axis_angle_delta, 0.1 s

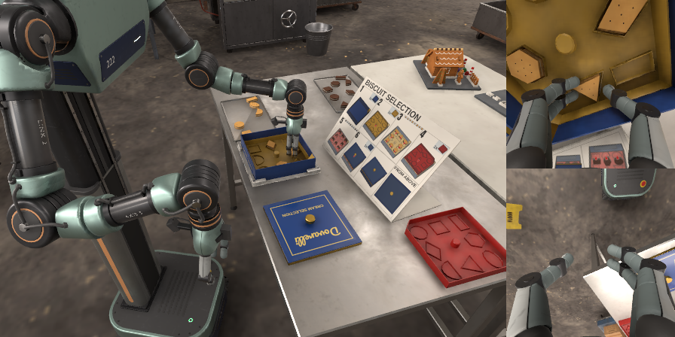R 402 -340 185, 0 0 -100, 0 100 0, 50, tips 0 -34 145, 12 33 146, -12 33 146. L 519 293 30, 0 -1 -100, 4 100 -1, 35, tips 0 27 145, 12 -24 145, -12 -26 146. Base. Camera 584 -742 822, -16 74 -65, 98 18 -4

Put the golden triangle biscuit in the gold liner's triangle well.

right position: 0.0 0.0 0.0; gripper: 4.9; thumb: 0.0 0.0 0.0; index: 0.0 0.0 0.0; middle: 0.0 0.0 0.0
left position: -0.1 -0.1 -0.2; rotation: 0.52 0.85 0.10 0.2; gripper: 4.3; thumb: 0.0 0.1 0.0; index: 0.0 -0.9 0.2; middle: 0.0 -0.3 0.1
base: 0.0 0.0 0.0
